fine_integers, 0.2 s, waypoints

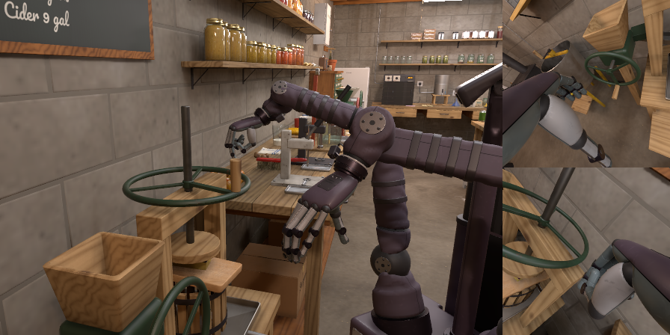R 396 -579 493, 26 -6 -96, 93 -25 27, 0, tips 22 47 89, 16 42 141, 6 35 80, -9 32 70, -22 31 63. L 489 0 442, 0 0 -100, -100 0 0, 114, tips 15 24 137, 21 -109 141, 4 -109 141, -13 -110 136, -28 -111 118. Camera 926 563 776, -44 -86 -24, -89 46 0
39597,-57929,49257,23157,17864,2530,0,2196,4661,8937,1551,4240,14084,631,3510,7987,-874,3198,7023,-2243,3140,6317,48901,16,44239,-22222,22203,11,11420,1506,2438,13741,2105,-10923,14063,400,-10931,14050,-1255,-10999,13594,-2806,-11108,11815

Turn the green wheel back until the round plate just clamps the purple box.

44987,-59104,52904,22487,17758,3122,0,2190,4653,8930,1522,4231,14062,624,3517,7986,-870,3217,7032,-2242,3141,6309,48905,0,44239,-22223,22204,14,11420,1504,2437,13741,2105,-10923,14063,400,-10931,14050,-1255,-10999,13595,-2806,-11108,11815
